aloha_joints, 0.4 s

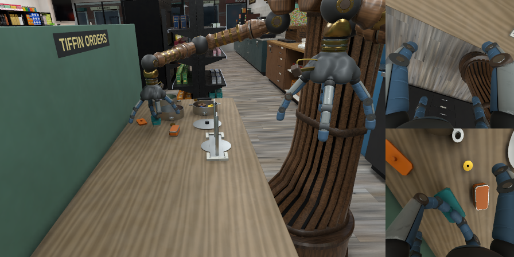R joints 35 76 -92 79 76 -85 -59, 783 -195 84, 0 -1 -100, -24 97 -1, 7, tips 0 -12 162, 128 0 170, 0 14 162, -131 0 168. L joints 106 79 -78 133 90 -106 169, 378 539 277, 0 0 -100, 79 -61 0, 195, tips 0 110 179, 110 0 179, 0 -110 179, -110 0 179. Torso joints 346. Base. Camera 863 1109 537, -19 -91 -38, -97 23 -5
[1.845, 1.377, -1.358, 2.326, 1.572, -1.856, 2.949, 1.00, 0.000, 0.110, 0.179, 0.110, 0.000, 0.179, 0.000, -0.110, 0.179, -0.110, 0.000, 0.179, 0.612, 1.326, -1.609, 1.379, 1.329, -1.490, -1.026, 0.03, 0.000, -0.012, 0.162, 0.128, 0.000, 0.170, 0.000, 0.014, 0.162, -0.131, 0.000, 0.168, 0.346, 0.000, 0.000, 0.000]

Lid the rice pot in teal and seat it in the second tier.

[1.846, 1.376, -1.357, 2.326, 1.572, -1.856, 2.948, 1.00, 0.000, 0.110, 0.179, 0.110, 0.000, 0.179, 0.000, -0.110, 0.179, -0.110, 0.000, 0.179, 0.796, 1.348, -1.629, 1.561, 1.346, -1.511, -0.999, 0.00, 0.000, -0.006, 0.157, 0.128, 0.000, 0.170, 0.000, 0.004, 0.154, -0.131, 0.000, 0.168, 0.345, 0.000, 0.000, 0.000]
